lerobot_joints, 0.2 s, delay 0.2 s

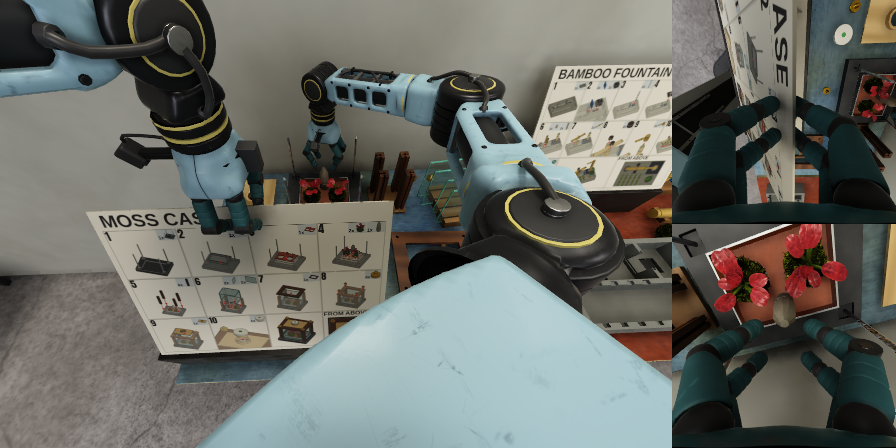R joints 78 54 -87 71 85 -81 -19, 547 -385 131, 0 0 -100, 81 59 0, 37, tips 19 -27 131, 19 26 131, -19 25 131, -19 -25 131. L joints 137 0 -108 94 -42 75 38, 342 -80 353, -1 1 -100, 76 -65 -1, 4, tips 19 8 131, 19 -12 129, -19 -10 130, -19 10 131. Torso joints 753. Base. Head -41 57. Camera 107 -48 640, 41 -36 -84, -65 -76 0
{"right_j1.pos": 77.8, "right_j2.pos": 54.4, "right_j3.pos": -87.2, "right_j4.pos": 71.1, "right_j5.pos": 85.3, "right_j6.pos": -80.8, "right_j7.pos": -19.3, "right_grip.pos": 33, "right_thumb_x.pos": 18.9, "right_thumb_y.pos": -26.6, "right_thumb_z.pos": 130.8, "right_index_x.pos": 18.6, "right_index_y.pos": 26.2, "right_index_z.pos": 131.3, "right_middle_x.pos": -18.6, "right_middle_y.pos": 25.5, "right_middle_z.pos": 130.5, "right_ring_x.pos": -18.6, "right_ring_y.pos": -25.3, "right_ring_z.pos": 130.6, "left_j1.pos": 136.9, "left_j2.pos": 0.1, "left_j3.pos": -108.4, "left_j4.pos": 93.9, "left_j5.pos": -42.2, "left_j6.pos": 75.2, "left_j7.pos": 38.4, "left_grip.pos": 3, "left_thumb_x.pos": 18.6, "left_thumb_y.pos": 8.4, "left_thumb_z.pos": 130.7, "left_index_x.pos": 18.6, "left_index_y.pos": -11.6, "left_index_z.pos": 128.9, "left_middle_x.pos": -18.6, "left_middle_y.pos": -10.2, "left_middle_z.pos": 129.6, "left_ring_x.pos": -18.6, "left_ring_y.pos": 9.7, "left_ring_z.pos": 131.1, "t1.pos": 752.9, "forward.pos": 0.0, "left.pos": 0.0, "turn_left.pos": 0.0, "pan.pos": -40.7, "tilt.pos": 56.8}

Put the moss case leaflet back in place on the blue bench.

{"right_j1.pos": 77.8, "right_j2.pos": 54.4, "right_j3.pos": -87.2, "right_j4.pos": 71.0, "right_j5.pos": 85.3, "right_j6.pos": -80.8, "right_j7.pos": -19.3, "right_grip.pos": 33, "right_thumb_x.pos": 19.0, "right_thumb_y.pos": -26.4, "right_thumb_z.pos": 130.8, "right_index_x.pos": 18.6, "right_index_y.pos": 25.9, "right_index_z.pos": 131.3, "right_middle_x.pos": -18.6, "right_middle_y.pos": 25.3, "right_middle_z.pos": 130.6, "right_ring_x.pos": -18.6, "right_ring_y.pos": -25.7, "right_ring_z.pos": 130.7, "left_j1.pos": 137.0, "left_j2.pos": 0.1, "left_j3.pos": -108.4, "left_j4.pos": 94.0, "left_j5.pos": -42.2, "left_j6.pos": 75.1, "left_j7.pos": 38.4, "left_grip.pos": 33, "left_thumb_x.pos": 18.6, "left_thumb_y.pos": 26.8, "left_thumb_z.pos": 130.8, "left_index_x.pos": 18.6, "left_index_y.pos": -24.6, "left_index_z.pos": 130.9, "left_middle_x.pos": -18.6, "left_middle_y.pos": -24.4, "left_middle_z.pos": 130.9, "left_ring_x.pos": -18.6, "left_ring_y.pos": 26.8, "left_ring_z.pos": 130.3, "t1.pos": 753.0, "forward.pos": 0.0, "left.pos": 0.0, "turn_left.pos": 0.0, "pan.pos": -40.6, "tilt.pos": 56.8}
